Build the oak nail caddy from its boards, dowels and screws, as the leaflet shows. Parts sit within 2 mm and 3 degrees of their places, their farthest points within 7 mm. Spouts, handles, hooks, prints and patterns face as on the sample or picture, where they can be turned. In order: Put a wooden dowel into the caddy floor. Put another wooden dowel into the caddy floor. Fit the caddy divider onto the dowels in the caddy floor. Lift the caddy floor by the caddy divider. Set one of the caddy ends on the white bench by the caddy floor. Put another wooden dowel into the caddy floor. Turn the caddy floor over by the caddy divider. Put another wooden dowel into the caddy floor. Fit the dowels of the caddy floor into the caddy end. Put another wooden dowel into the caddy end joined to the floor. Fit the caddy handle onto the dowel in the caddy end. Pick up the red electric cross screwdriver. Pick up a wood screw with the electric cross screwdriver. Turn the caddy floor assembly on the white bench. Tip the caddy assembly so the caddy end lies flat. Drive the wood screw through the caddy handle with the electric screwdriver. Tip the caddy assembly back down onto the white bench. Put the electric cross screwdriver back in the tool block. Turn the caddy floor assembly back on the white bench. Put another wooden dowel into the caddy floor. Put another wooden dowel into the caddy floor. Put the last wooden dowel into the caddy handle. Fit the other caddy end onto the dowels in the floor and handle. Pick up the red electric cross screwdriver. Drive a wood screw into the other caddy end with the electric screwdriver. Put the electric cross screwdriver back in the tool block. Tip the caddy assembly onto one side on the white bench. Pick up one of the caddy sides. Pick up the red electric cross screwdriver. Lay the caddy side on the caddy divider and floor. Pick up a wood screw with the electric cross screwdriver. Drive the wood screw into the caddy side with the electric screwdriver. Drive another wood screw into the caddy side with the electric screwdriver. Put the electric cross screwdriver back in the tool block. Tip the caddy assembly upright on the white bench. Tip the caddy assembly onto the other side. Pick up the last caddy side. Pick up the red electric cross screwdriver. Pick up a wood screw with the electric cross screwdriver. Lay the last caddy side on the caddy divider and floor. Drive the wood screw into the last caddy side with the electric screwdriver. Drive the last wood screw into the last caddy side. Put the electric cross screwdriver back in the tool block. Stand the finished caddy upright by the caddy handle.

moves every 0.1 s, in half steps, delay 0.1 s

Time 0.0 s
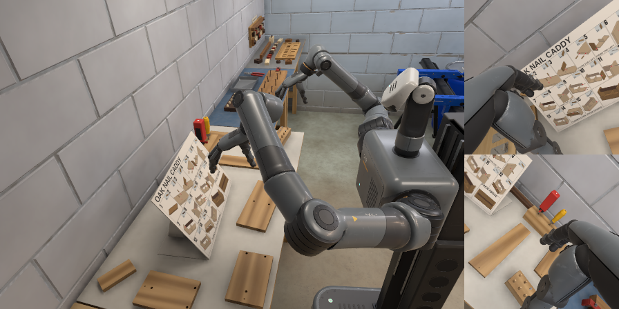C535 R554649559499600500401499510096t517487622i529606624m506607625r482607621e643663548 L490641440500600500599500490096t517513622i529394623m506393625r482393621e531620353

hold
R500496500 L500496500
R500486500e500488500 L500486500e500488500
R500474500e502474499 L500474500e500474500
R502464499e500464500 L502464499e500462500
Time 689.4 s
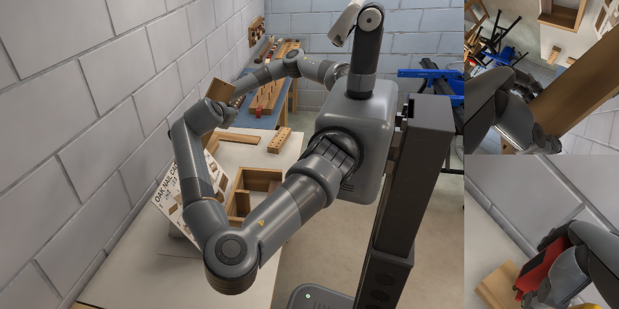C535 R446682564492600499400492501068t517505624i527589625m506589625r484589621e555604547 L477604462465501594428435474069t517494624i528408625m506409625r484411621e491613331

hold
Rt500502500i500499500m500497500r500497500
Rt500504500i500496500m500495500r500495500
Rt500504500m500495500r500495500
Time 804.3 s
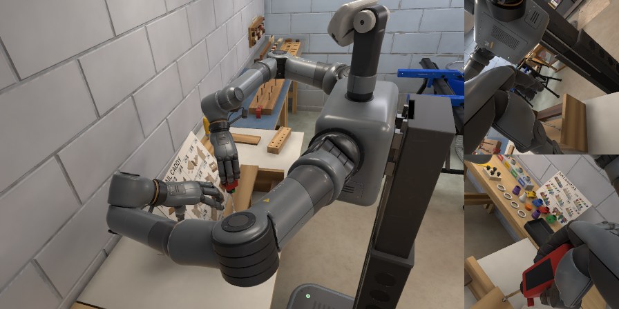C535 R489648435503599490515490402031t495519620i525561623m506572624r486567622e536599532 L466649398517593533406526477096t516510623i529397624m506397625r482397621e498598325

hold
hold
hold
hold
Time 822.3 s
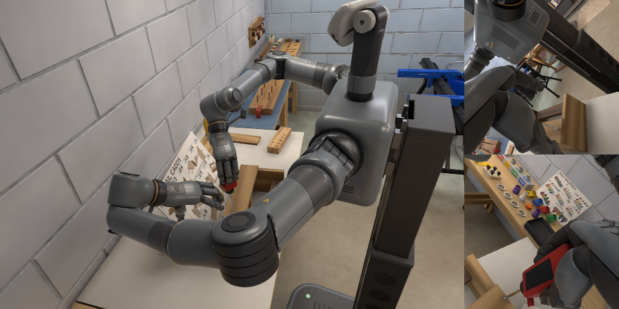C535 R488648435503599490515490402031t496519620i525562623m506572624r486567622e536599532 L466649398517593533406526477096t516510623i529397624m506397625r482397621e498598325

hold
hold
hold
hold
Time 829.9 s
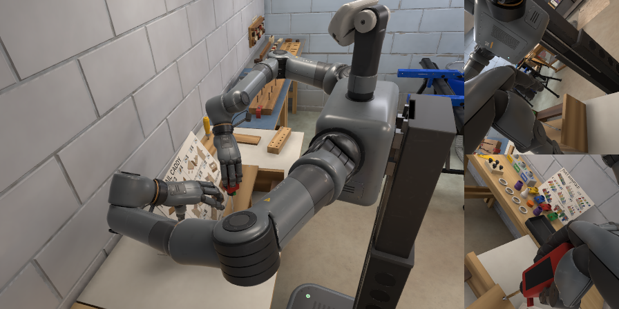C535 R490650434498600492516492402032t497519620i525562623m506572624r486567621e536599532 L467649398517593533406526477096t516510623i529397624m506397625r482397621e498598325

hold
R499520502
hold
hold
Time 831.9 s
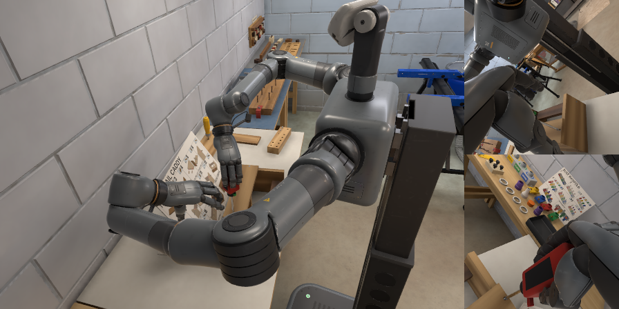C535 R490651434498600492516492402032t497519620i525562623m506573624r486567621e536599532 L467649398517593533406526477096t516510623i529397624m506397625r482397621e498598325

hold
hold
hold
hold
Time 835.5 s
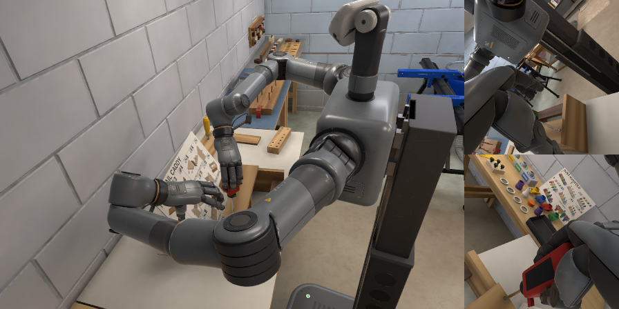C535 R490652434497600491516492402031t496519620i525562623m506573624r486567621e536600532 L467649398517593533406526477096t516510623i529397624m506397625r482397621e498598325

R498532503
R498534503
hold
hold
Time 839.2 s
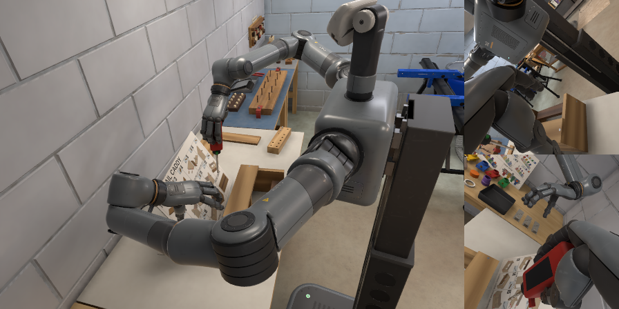C535 R478631469492599493457490410031t495520619i525563624m506573625r486568622e562586547 L466649398517593533406526477096t516510623i529397624m506397625r482397621e498597325

R475498577500538500500e540488511
R473498576502536501500
R473498576502536501500
R473498576502538501500
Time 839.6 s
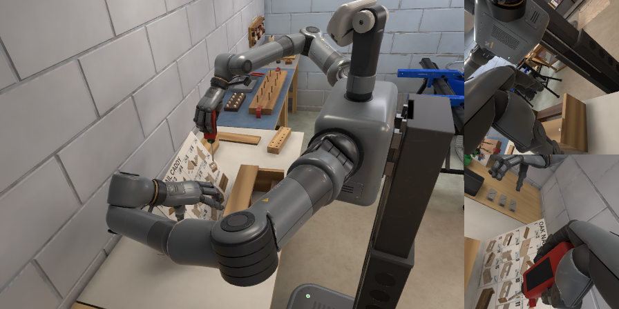C535 R471631486490599495433490426030t494521619i525562623m506573625r486568621e569585549 L466649398517593533406526477096t516510623i529397624m506397625r482397621e498598325

R475498577500538500500
R473498576500536500500
R473498576502536501500
R473498576502538501500
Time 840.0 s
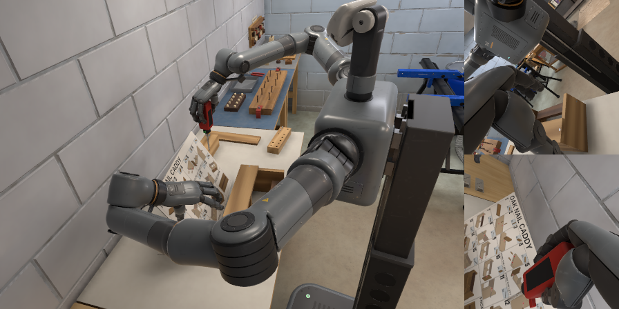C535 R465631503490599498415490448030t494521619i525562623m506573625r486568621e573584550 L466649398517593533406526477096t516510623i529397624m506397625r482397621e498598325

R473498576502538501500
R473498576502538501500e506494499
R475498577502538501500e501494498
R473496576499536502500e496500499
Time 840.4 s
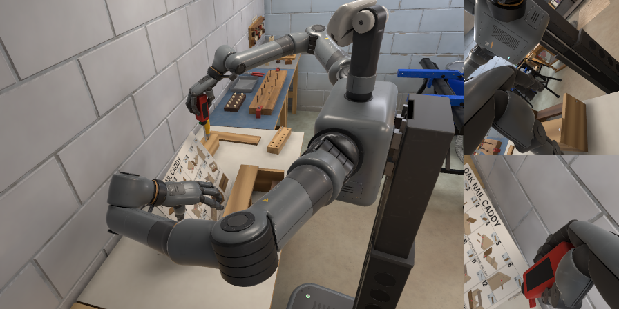C535 R459631520489599501404490475030t494521619i525562623m506573625r486568621e574584550 L466649398517593533406526477096t516510623i529397624m506397625r482397621e498598325

R473500576499536502500e493502499
R475506574502538501500
R475516570503538500500
R478526564500536500500
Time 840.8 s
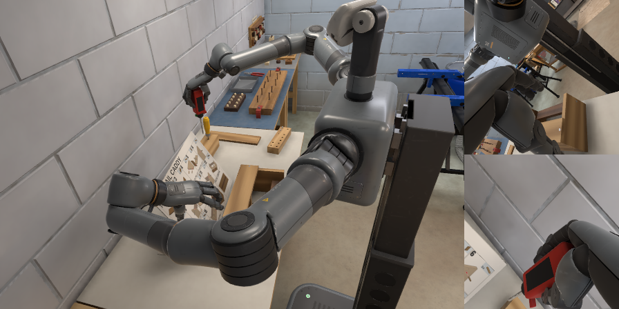C535 R453633537490599503401490503030t494521619i525562623m506573625r486568621e572585550 L466649398517593533406526477096t516510623i529397624m506397625r482397621e498598325

R477538561502536501500
R480548558502538501500
R481552556502538501500
R481552556500536500500
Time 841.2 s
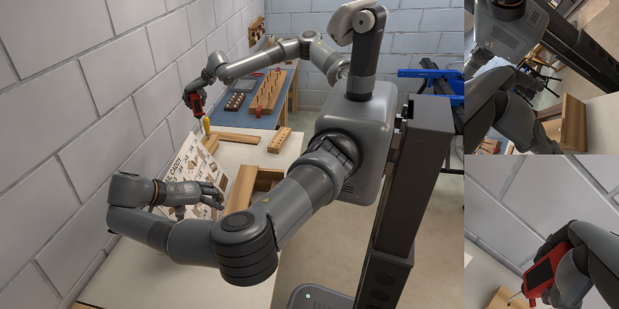C535 R448643550491599506405489531030t494521619i525562623m506573625r486568621e566590550 L466649398517593533406526477096t516510623i529397624m506397625r482397621e498598325

R481552554500536500500
R482552549502534501500
R487552539502526501500e473522492
R493548525500516500500
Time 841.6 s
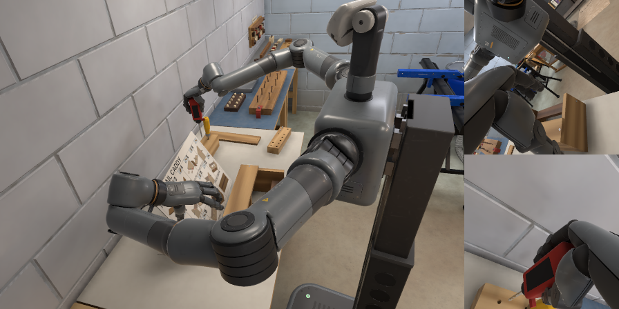C535 R444655561492599507416489553030t494521619i525562623m506573625r486568621e560596548 L466649398517593533406526477096t516510623i529397624m506397625r482397621e498597325

R496542512500508500500t520549481m500479493
R500538503
R501524498
R501512498503500500500
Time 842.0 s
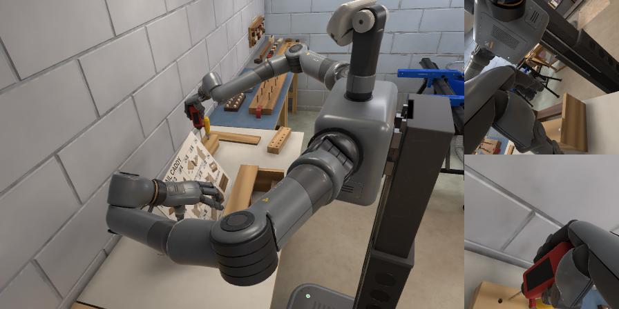C535 R444663563493599507418490556030t494521619i525562623m506573625r486568621e557600548 L466649398517593533406526477096t516510623i529397624m506397625r482397621e498597325

R501502498
hold
hold
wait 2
R500498500499498502500
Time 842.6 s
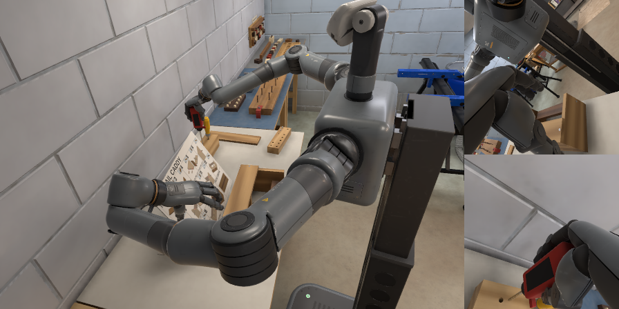C535 R444664563493599508418489556030t494521619i525562623m506573625r486568621e557601548 L466649398517593533406526477096t516510623i529397624m506397625r482397621e498597325

R500498500496496502500
R501498498495494503500
R501498498495494503500
R501498498495494503500
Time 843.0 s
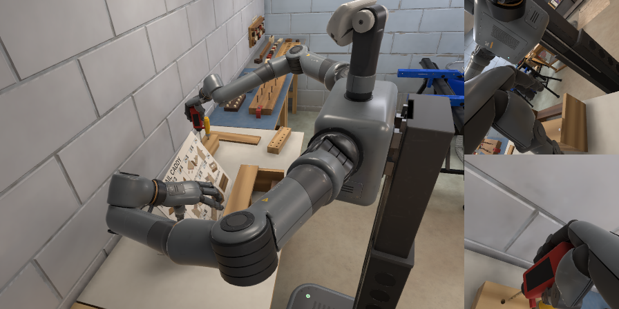C535 R444664563490599504416489553030t494521619i525562623m506573625r486568621e559601548 L466649398517593533406526477096t516510623i529397624m506397625r482397621e498598325

R501496498496496502500
hold
R501498498500498500500
hold
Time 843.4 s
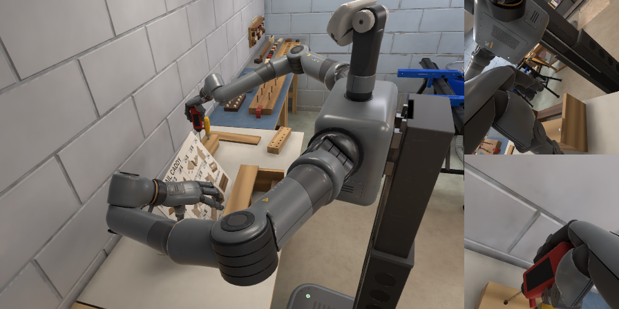C535 R444664563489599502415490552030t494521619i525562623m506573625r486568621e559601548 L466649398517593533406526477096t516510623i529397624m506397625r482397621e498597325

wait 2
R500498500
R500502500
R501508498
R501512498t519549481m500479492r501491498
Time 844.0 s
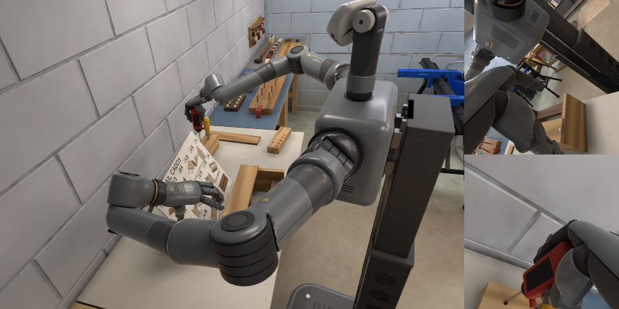C535 R443665563489599502415490551030t494521619i525562623m506573625r486568621e559601548 L466649398517593533406526477096t516510623i529397624m506397625r482397621e498597325

R501514498
R501514498
R501518498
R500524500
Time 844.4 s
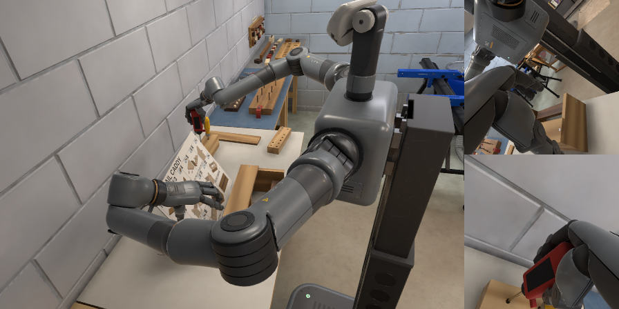C535 R443669563489599502415490551030t493521619i525561623m506573625r485569622e559604548 L466649398517593533406526477096t516510623i529397624m506397625r482397621e498597325

R503534500
R504550501e494518498
R503566502t529550481i498480491m500480494r501490497e492524497
R495552506e492526497
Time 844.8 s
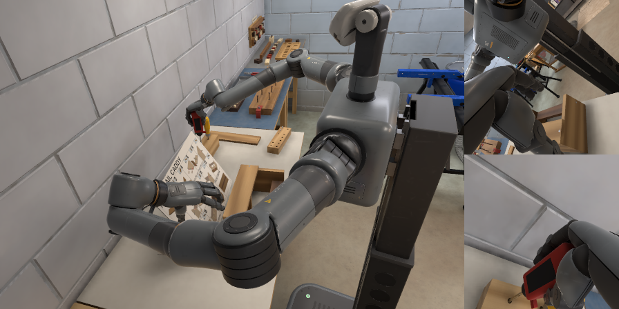C535 R444675562489599503415490551029t492520618i525560622m506573625r486569622e557607547 L467649397517593534406526477096t516510623i529397624m506397625r482397621e498598325

R499528502e497518498
R502514497t522552479i498476489m500480493r501492498e497510498
R502508497e497506498
R500504500t518552478i498474488e496504499
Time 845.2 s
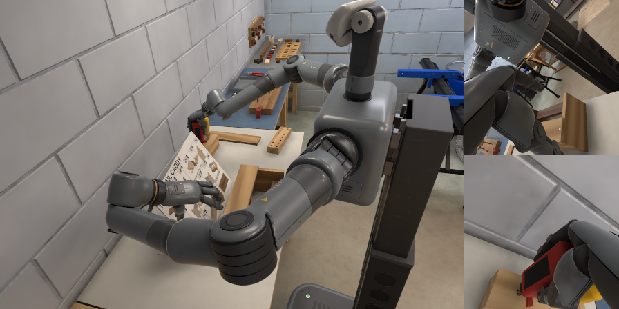C535 R444682563490599502415490551033t500519621i525564624m506573625r486566621e557610547 L466649398517593533406526477096t516510623i529397624m506397625r482397621e498598325

R499504502502500501500e497502500
Rt517552478
hold
hold
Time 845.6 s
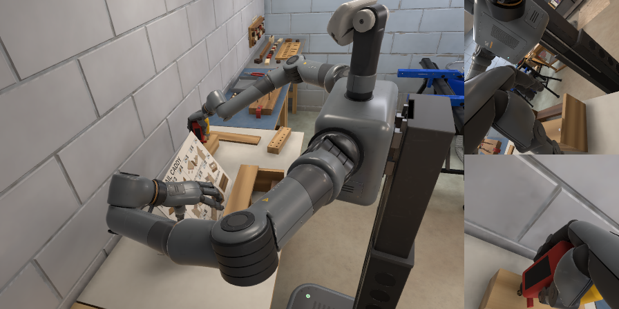C535 R443682563489599503415489551032t498519620i525563624m506573625r486567622e556610547 L466649398517593533406526477096t516510623i529397624m506397625r482397621e498597325

R502504501t510528494i499487495m500490497r500496499
Rt502500500i500501500m500499500r500499500
Rt502499500i500502500m500501500r500501500
Rt501499500i500502500m500501500r500501500
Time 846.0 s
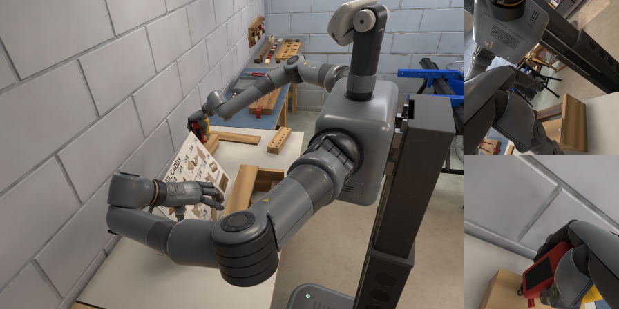C535 R443682563489599503415489551033t496519620i525563624m506573626r486568622e556610547 L466649398517593533406526477096t516510623i529397624m506397625r482397621e498597325

Rt501499500i500502500m500502500r500502500
Rt501498500i500502500m500502500r500503500
Rt509494502i501511500m500507499r499509499
Rt513491503i501516501m500514499r499516499
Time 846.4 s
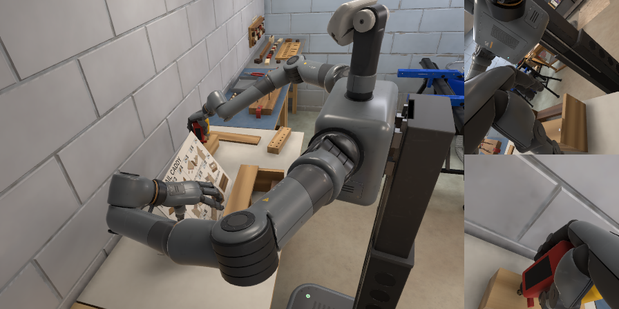C535 R444683563489599503415489551038t497516620i525566624m506576626r485569622e556610547 L466649398517593533406526477096t516510623i529397624m506397625r482397621e498597325

Rt515489503i502519501m500516499r499516500
Rt511493502m500509500r499512500
Rt507497501m500502500r500505500
Rm500497500
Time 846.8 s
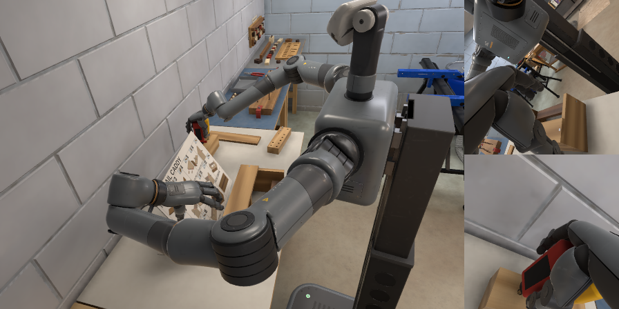C535 R444683563489599503415489551068t514505623i527587625m506591625r484588621e556610547 L466649398517593533406526477096t516510623i529397624m506397625r482397621e498597325

Rt502501500
R500500500
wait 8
R500498500
R500496500
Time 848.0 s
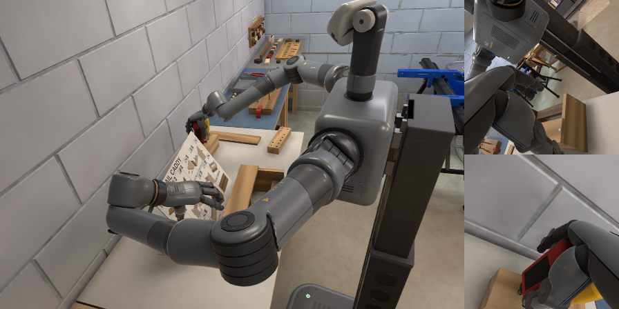C535 R443683563489599503415489551066t516506623i527587625m506589625r484588621e556610547 L466649398517593533406526477096t516510623i529397624m506397625r482397621e498597325

R501488498
R503478500
R504462498
R505446497
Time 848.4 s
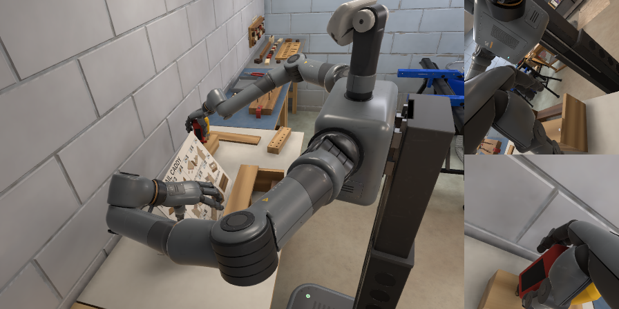C535 R444679563489599503415489551066t516506623i527587625m506589625r484588621e557609547 L466649398517593533406526477096t516510623i529397624m506397625r482397621e498597325

R507428498
R507418498
R504408498e515452504
R503404500e514450501
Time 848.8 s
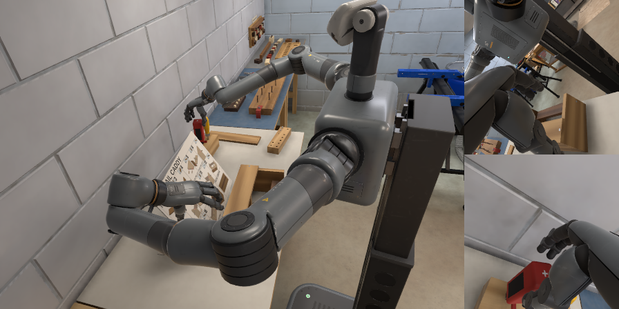C535 R445663562489599503415489551066t516506623i527587625m506589625r484588621e561602549 L466649398517593533406526477096t516510623i529397624m506397625r482397621e498597325

R501406498e508456499
R501414498
R500432500
R500456500
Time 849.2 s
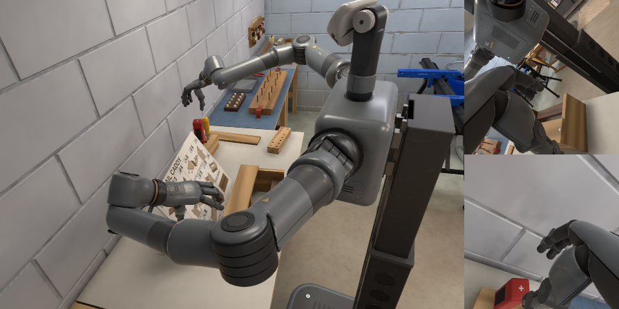C535 R446644562489599503415489551066t516506623i527587625m506589625r484588621e563592549 L466649398517593533406526477096t516510623i529397624m506397625r482397621e498597325

R499478502
R499492502
hold
hold
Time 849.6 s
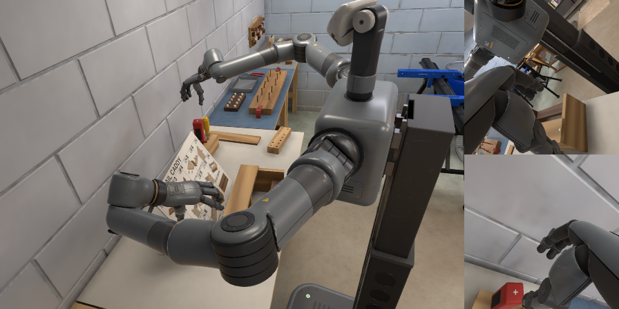C535 R445639562489599503415489551066t516506623i527587625m506589625r484588621e563590549 L466649398517593533406526477096t516510623i529397624m506397625r482397621e498598325

B496500500
B484500500
B469500500
R512492494 B456500500
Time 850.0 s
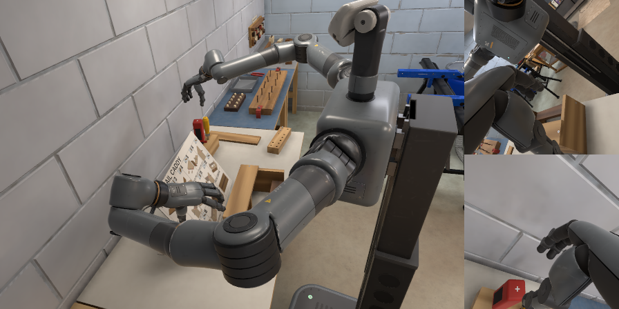C535 R449641560490599502414490551066t516506623i527587625m506589625r484588621e569590546 L470650396518593533406527477096t516510623i529397624m506397625r482397621e504598322

B449500500
B449500500
B455500500
B467500500
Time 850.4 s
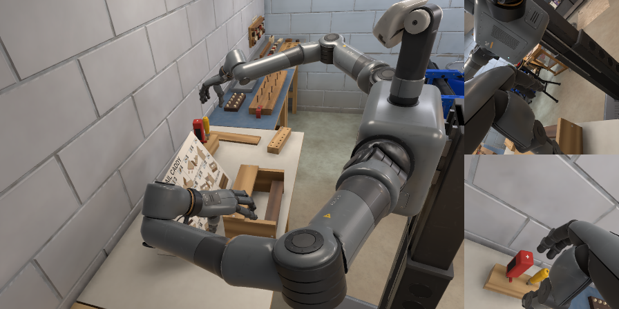C535 R473638548488599503415488551066t516506623i527587625m506589625r484588621e589590536 L493648385517593534406525477096t516510623i529397624m506397625r482397621e523597313

B484500500
hold
hold
hold
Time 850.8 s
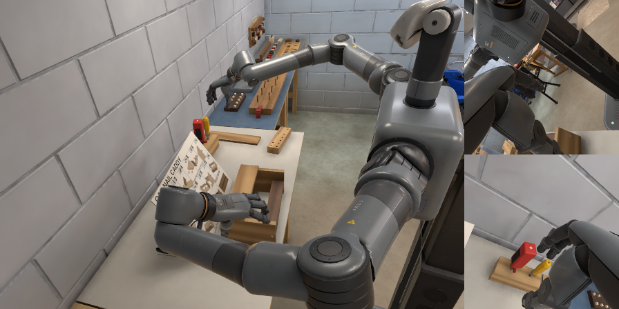C535 R474640548489599503415489551066t516506623i527587625m506589625r484588621e592590535 L495649384517593533406526477096t516510623i529397624m506397625r482397621e527597311

hold
hold
hold
hold
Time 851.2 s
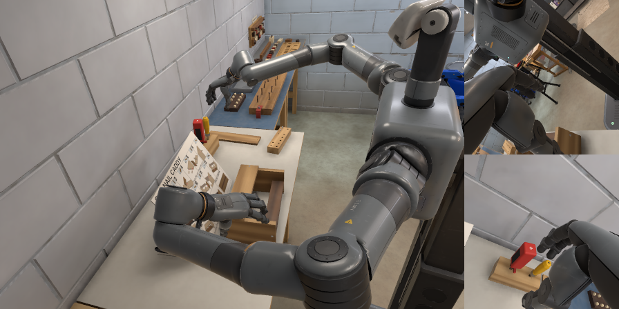C535 R475639547489599503415489551066t516506623i527587625m506589625r484588621e592590535 L496649384517593534406526477096t516510623i529397624m506397625r482397621e527597311

hold
hold
R505502491500496500500t500502500m500499500r500499500
R509504479502492501500t500508500i499494500m500493500r501494500
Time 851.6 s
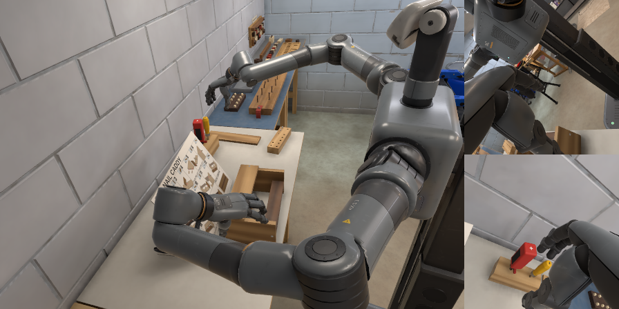C535 R474640547489599503414489550065t516506623i527587625m506588625r484588621e593590535 L495649384517593533406526477096t516510623i529397624m506397625r482397621e527598311

R514512463504484501500t500513500i499489500m500488500r501489500
R518520448506476502500i499489500m500488500r501489500
R521526435506470502500t500504500i500496500m500495500r500495500
R525530426506466502500t500502500i500497500m500497500r500497500
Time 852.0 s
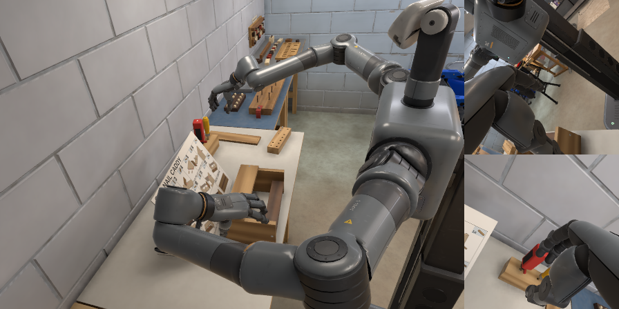C535 R478643538487599505408486538043t516517623i526577625m506577625r485577621e596591536 L495649384517593533406526477096t516510623i529397624m506397625r482397621e527598311

R528530423507464501500t501506499i500495499m500498499
R526530421509464502500t501500500i500498500m500499500
R526530421508464503500t500504500i500496500m500498500
R526530421506464502500t500498500i500501500m500500501e515504504
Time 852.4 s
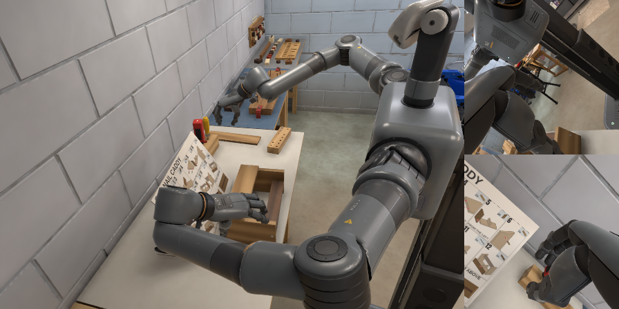C535 R483649521484598508402483510038t517520623i526574625m506575624r485576621e601593538 L495649384517593533406526477096t516510623i529397624m506397625r482397621e527598311

R527530424506466502500t500499500e509500502
R525530423507464501500m500501500
R526530421507464501500
R526530421506464502500
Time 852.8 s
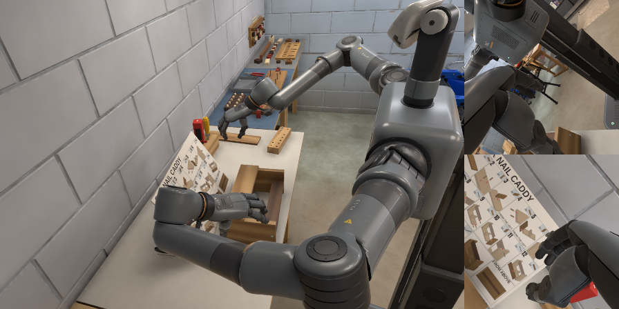C535 R489656504480598509403482483039t517519623i526574625m506575625r485576621e603594538 L495649384517593533406526477096t516510623i529397624m506397625r482397621e527598311

R527532424506464502500
R527530424506464502500
R527530424508466503500
R527530424509466502500
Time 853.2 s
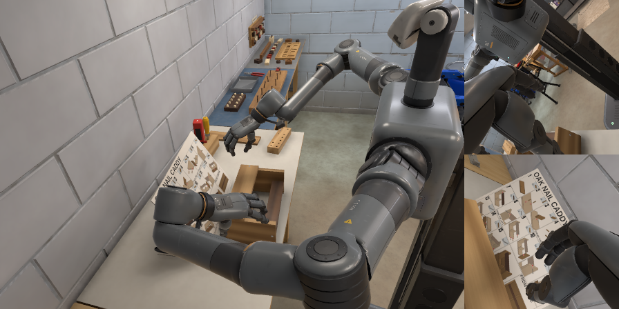C535 R495664485475597508413482454039t517519623i526575625m506575625r485576621e602598538 L495649384517593533406526477096t516510623i529397624m506397625r482397621e527597311

R526530421507464501500
R525530423507464501500
R527530424506464502500
R527530424508466503500e466508488
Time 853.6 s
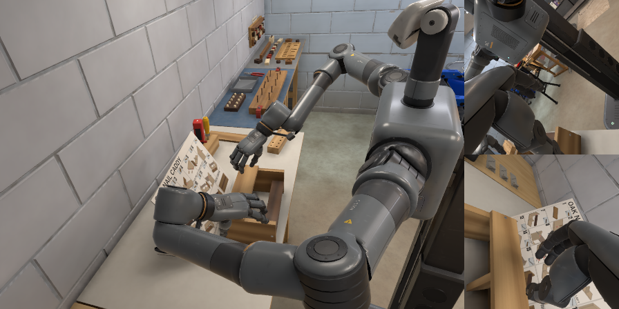C535 R500670470473596507427484433039t517519623i526575625m506575625r485576621e598600538 L495649384517593533406526477096t516510623i529397624m506397625r482397621e527597311

R527530424508466503500e461504487
R527528424507464501500e460508486
R527528424507464501500e457508484
R527530424506464502500e453506478
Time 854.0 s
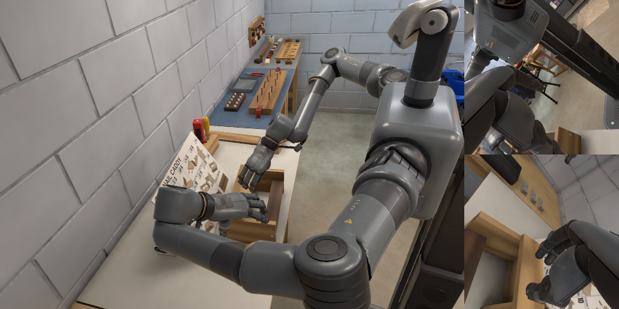C535 R507677452469595505451489414039t517519623i526575625m506575625r485576621e587603534 L495649384517593533406526477096t516510623i529397624m506397625r482397621e527598311

R525528423508464503500
R525532426509466502500
R522532431507468501500
R516536441504472501500
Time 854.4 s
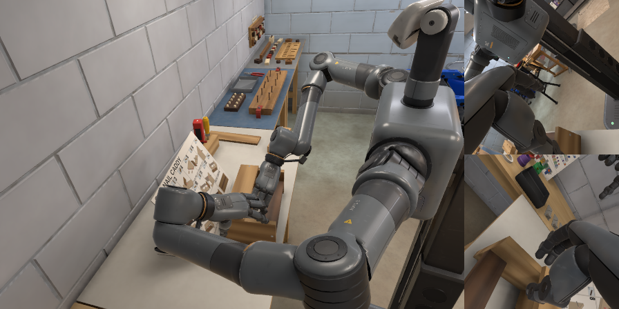C535 R512684435466594502475494403039t517519623i526575625m506575625r485576621e575604527 L495649384517593533406526477096t516510623i529397624m506397625r482397621e527598311

R508538458503480502500
R500538474502488501500
R497530488500494500500
R495520496500498500500
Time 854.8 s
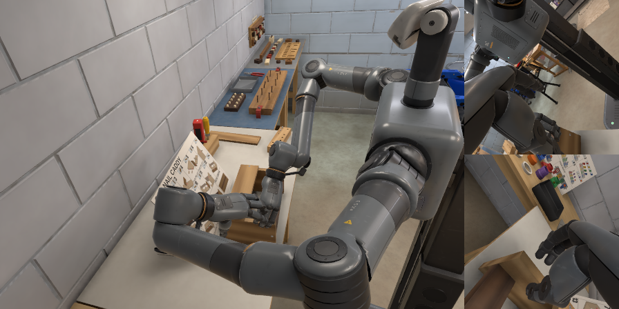C535 R512692428465594500486495401039t517519623i526575625m506575625r485576621e569608522 L495649384517593533406526477096t516510623i529397624m506397625r482397621e527598311

R497510500
hold
hold
hold
R497504500
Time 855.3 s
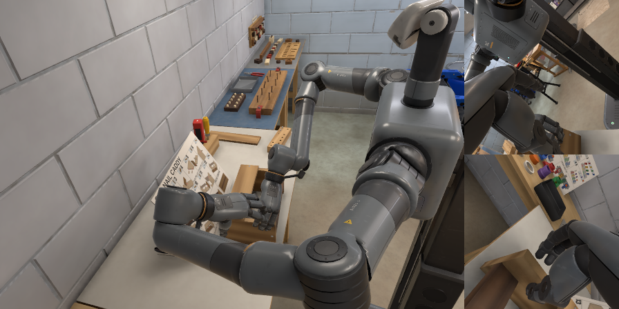C535 R512693428465594500486495401039t517519623i526575625m506575625r485576621e569609522 L495649384517593533406526477096t516510623i529397624m506397625r482397621e527598311

R494510501
R492518501
R490524500
R490524500
